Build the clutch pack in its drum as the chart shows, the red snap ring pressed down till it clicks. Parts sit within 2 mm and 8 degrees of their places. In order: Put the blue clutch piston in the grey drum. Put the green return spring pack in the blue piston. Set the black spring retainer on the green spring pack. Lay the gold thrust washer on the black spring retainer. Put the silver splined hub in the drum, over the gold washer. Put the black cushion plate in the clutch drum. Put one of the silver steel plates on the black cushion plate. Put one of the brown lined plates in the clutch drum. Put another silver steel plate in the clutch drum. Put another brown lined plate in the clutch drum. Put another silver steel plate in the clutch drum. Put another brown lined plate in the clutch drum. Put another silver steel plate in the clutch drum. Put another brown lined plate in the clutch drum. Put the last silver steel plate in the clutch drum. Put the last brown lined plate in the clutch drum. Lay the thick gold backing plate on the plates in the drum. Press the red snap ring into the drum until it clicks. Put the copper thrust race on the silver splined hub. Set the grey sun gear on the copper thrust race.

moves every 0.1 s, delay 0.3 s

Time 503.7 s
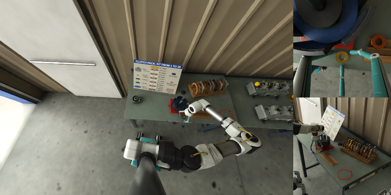C564 R599775324500600500589500455061t500463700i532519699m468519699e644666256

Rt500513500i490494500m510494500
Rt500499500i490494500m499501500
Rt500505498i495497498m507496498
Rt500510497i489494496m513492496
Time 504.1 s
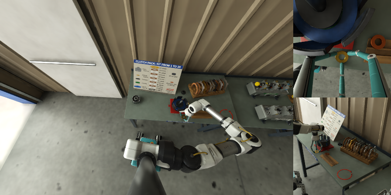C564 R599775324500600500589500455036t500477700i521512699m478513700e644666256

Rt500515496i486492494m519490494
Rm518489494
R499500499
hold
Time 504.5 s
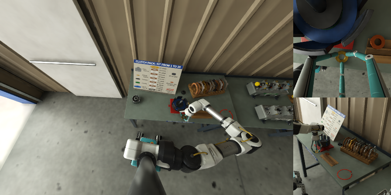C564 R599775324500600500589500455033t500478700i518510699m478513700e644666256

hold
R499499499
R499497499
R499493499
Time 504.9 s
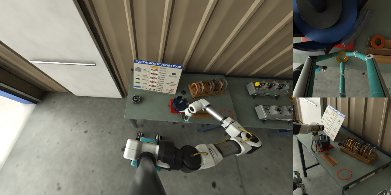C564 R599775324500600500589500455033t500479699i519510699m479514700e644666256

R498487499t500510497i490495496m512491496
R498476499
R498464500
R498449502i489494497
R497438504500498500500i488493497m514492496
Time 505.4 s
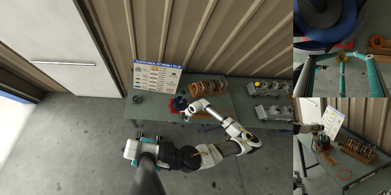C564 R599773324500600500589500455032t500479699i519511699m479514700e644665255

R494430511500496500500t500510497i486493496m515491495
R491428518500492500500t500512497i484492495m516490495e500482507
R487431529500489500500i483491494m517489494e497482521
R484436538500485500500
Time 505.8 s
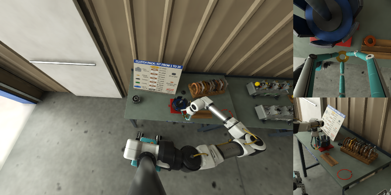C564 R599759325500600500590500456032t500480699i521511700m479513700e645661253

R480444547499482500500
R478452553499480500500t500512496
R477469556500479500500
R478488553500480500500
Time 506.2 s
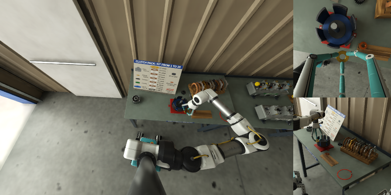C564 R596738334500600501594500466032t500480699i521511700m479513700e643656261

R483506539501485500500
R489516524
R494515510501496499500
hold
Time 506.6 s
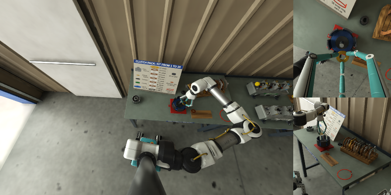C564 R590730350500600500599500487032t500480699i521511700m479513700e638655277

hold
hold
hold
R499499499
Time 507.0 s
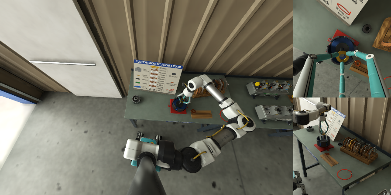C564 R588734354500600500600500492032t500480699i521511700m479513700e637656280

hold
R498500499501500499500
R497501499501500498500
R496503499501500497500
R496505499501500497500
R496508499
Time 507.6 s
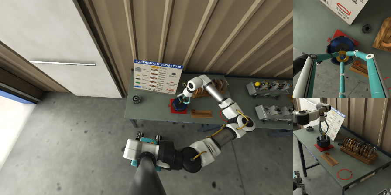C564 R588734354501600501600499492032t500480699i521511700m479513700e637656280

R497511499
R498515499
R498520499
R499527500
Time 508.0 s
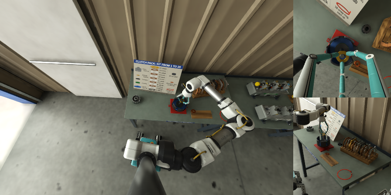C564 R588736354503600501600497492032t500480699i521511700m479513700e636657280

R499533500e498510502
R499536499
R499535499
R499530499
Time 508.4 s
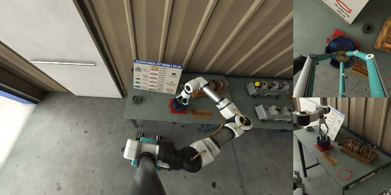C564 R587743354504600501600497492032t500480699i521511700m479513700e636660281

R499524499t500510497i485493495m515491495
R499514499t500508498i488494496m512492496
hold
hold
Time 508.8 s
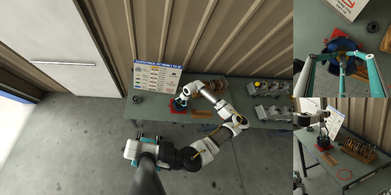C564 R588754354504600501600497492032t500480699i521511700m479513700e635663282

hold
Rt500509498i493497498m513490496
Ri492497498m514490496
Rt500510497m514489495
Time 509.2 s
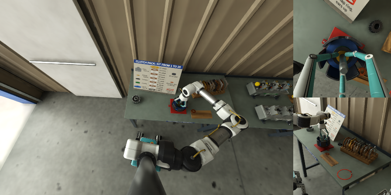C564 R588756354503600502600497492027t500481699i514507697m480514699e635664282

Rt500504498i498500499m509493497
Rt500492500i509506501m497499499
R499500499t500484501i516510502m490504500
Rt500483501i516510502m488505500
Rt500491501i511507502m491505501
Rt500498500i504502500m497501500
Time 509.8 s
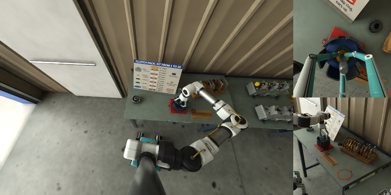C564 R588756354504600501600497492033t500477698i518510698m479513699e635664282

Ri501500500
R499497499
R497486500
R494473500t500497500i502502500m497502500
R483457501500499500500t500491500i507505500m492505500
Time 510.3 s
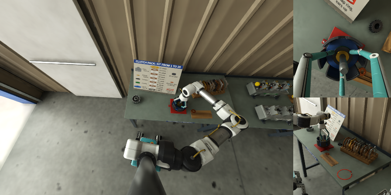C564 R588757354504600502600497492059t500464699i532518700m469518699e635664282

R471449502500498500500t500487500i512507500m488507500
R454452505500497500500t500484500i514508500m486508500
R440463508499496500500t500485500i514508500m486508500
R430478510499495500500e470493544
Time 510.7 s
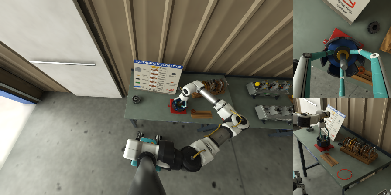C564 R586751354503600502600497492067t500460699i534520700m466520699e635662282

R424489512499495500500
R422497512500494500500
R421500512500494501500
R421502511500494501500
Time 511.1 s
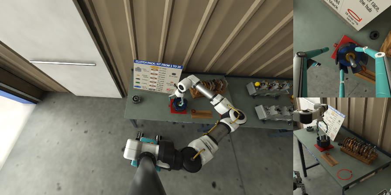C564 R568738357503600501600497497107t500440699i552530700m448530699e627658295

R421503512500494501500
R421503512500495501500
R421503512500495501500
R421502511500495501500
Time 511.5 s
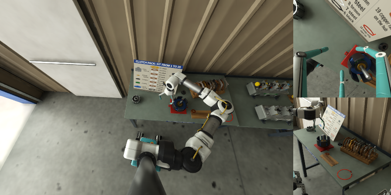C565 R549738360503600501600497502108t500440699i552530700m448530699e617659306

R421502511500494501500
R420502511500494501500
R420503512500494501500
R420503512500494501500
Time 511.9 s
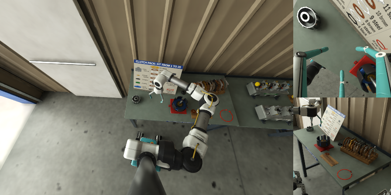C565 R525740364502600501600498508108t500440699i552530700m448530699e600661319

R421505511500494501500
R423511511501495501500
R427520510501495501500
R439534509501496501500
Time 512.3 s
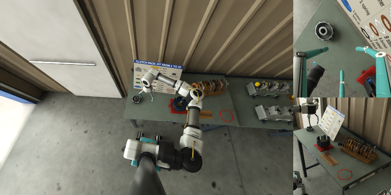C565 R499741369501600500599499515108t500440699i552530700m448530699e574663329

R453544507501497501500
R471546504501498501500
R484539501
R493525500
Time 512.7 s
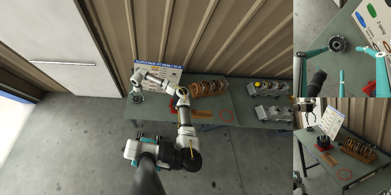C565 R479748372501600500598499520108t500440699i552530700m448530699e555667331

R497513499
hold
hold
hold
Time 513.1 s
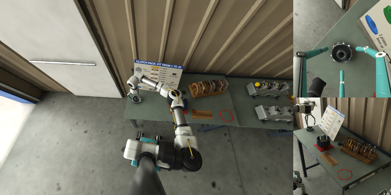C565 R474758373500600500598500521108t500440699i552530700m448530699e551672330

hold
hold
hold
hold
R500499499
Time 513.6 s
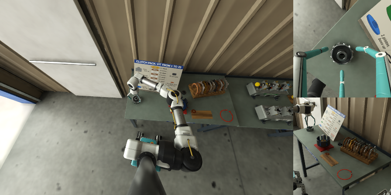C565 R474760373500600501598500521108t500440699i552530700m448530699e551673330

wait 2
R499507499
R499515499
R499524498
R500528498499500500500
R500526498
R500521499
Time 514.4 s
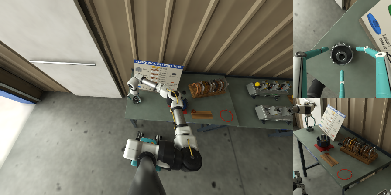C565 R474762373500600500598500521108t500440699i552530700m448530699e551674330

R499513499
hold
R499502499
Rt500503500i498499500m503499500
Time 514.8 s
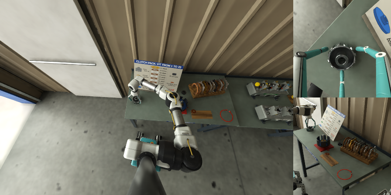C565 R474771373500600499598500521108t500440699i552530700m448530699e549678329

Rt500509500i493496500m508496500
Rt500512500i490494500m511494500
Rt500512500i490494500m511494500
Rt500512500i490494500m510494500
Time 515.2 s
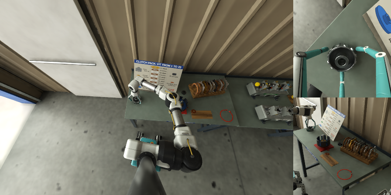C565 R474771373500600500598500521101t500444699i550529700m451529699e549679329

Rt500499500i490494500m504497500
Rt500505499i493496499m507495499
Rt500518497i479488496m522487496
Rt500532494i465480491m537480491
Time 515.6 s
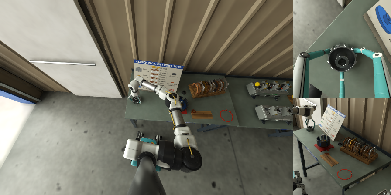C565 R474771373500600500598500521081t500452699i540523700m459523699e549679329

Rt500534493i461478489m541477489
R500497499i461477488
R501489499
R505479498t500532494
R520469496m540475488
R537463493
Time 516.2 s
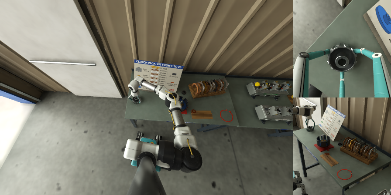C565 R474771373500600500598500521079t500455699i539523700m460524699e549679329

R554461490
R565462489500501500500
R570463487
R571464487
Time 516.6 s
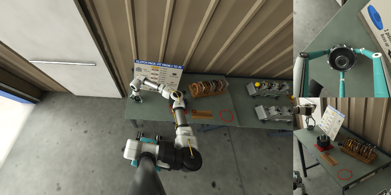C565 R483763371500600500598500521079t500455699i539523700m460524699e561674329

R571466486500501499500
R572466487500502499500
R571467487
R571466487
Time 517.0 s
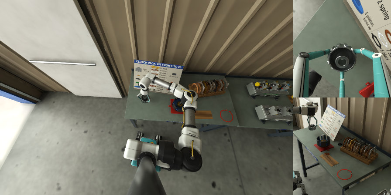C565 R503753368500600500598500520079t500455699i539523700m460524699e582668326

R570466487499501500500
R571467487
R571467487499502500500
R571467486
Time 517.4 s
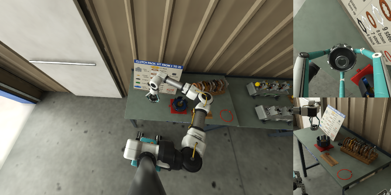C565 R525744364500600500598500518079t500455699i539523700m460524699e601662318

R571466487500502499500
R570466487
R571467487500501499500e544483453
R571467487e540485453
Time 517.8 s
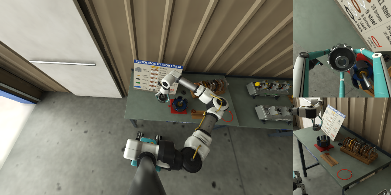C565 R544736361499600500599501517079t500455699i539523700m460524699e613659309

R571467487500501500500e537484452
R570472486
R565488488500502500500
R556506489
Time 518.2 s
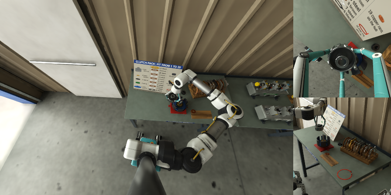C565 R565727358500600500599500516079t500455699i539523700m460524699e626654296

R539520492
R522525495
R508518497
hold
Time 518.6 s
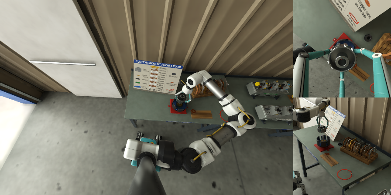C564 R584724354499600500599501514079t500455699i539523700m460524699e635652283

R499501499500500499500
hold
hold
hold
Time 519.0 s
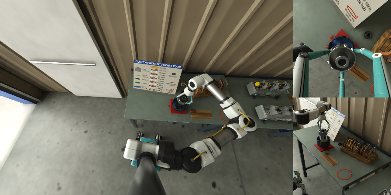C565 R588731354499600500599501514079t500455699i539523700m460524699e636654279

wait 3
R498496499
hold
hold
R497498499
R497499499
R497502499
R498505498
R498508498
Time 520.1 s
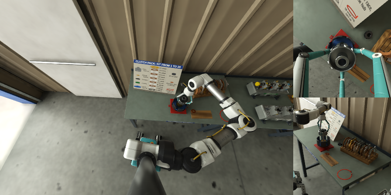C565 R588731354500600500599500514079t500455699i539523700m460524699e636654279

R498511498
R498517499t500531494i461476488m539474488
R498524499
R499532499
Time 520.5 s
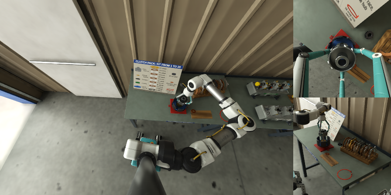C565 R588733354500600500599500514079t500455699i539523700m460524699e636655279

R499536499
R498537499
R499535499e497512503
R498529499
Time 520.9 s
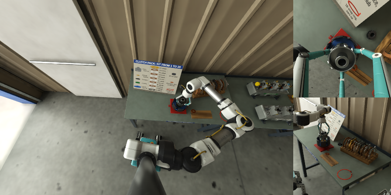C565 R588742353500600500599500514079t500454699i539523700m460523699e636659280

R499522499
R499512499
hold
hold
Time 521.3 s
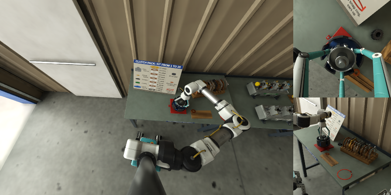C565 R588753353500600500599500514079t500454699i539523700m460523699e635663281

hold
hold
R498499499t500516498i480487496m521487496
Rt500501500i500500501m500500501
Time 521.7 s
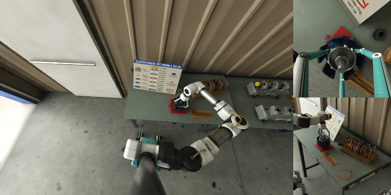C565 R588756354500600500599500514079t500454699i539523700m460523699e635664281

Rt500499500i501500500m499500500
Rt500499500i501501500m499500500
Rt500498500i501500500m499500500
Rt500498500i502501500m498501500
Rt500496500i503501500m497501500
Rt500498500m498501500
Ri504502500
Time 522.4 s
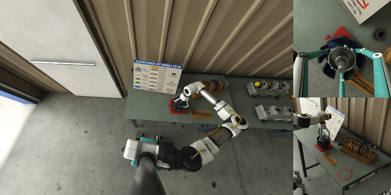C564 R588756354500600500599500514085t500451699i541525700m457525700e635664281

Ri504502499
R499494499
R499485499i505502499m500500499
R499472499
R499458499
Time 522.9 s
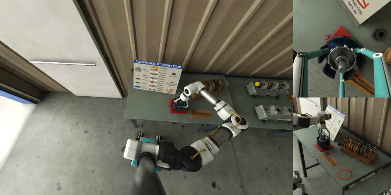C564 R588756354500600500599500514088t500449699i542525699m456525700e635664281

R499449499i499499500
R499444499i498499501m500500501
R498449499499500500500t500500501
R499459499
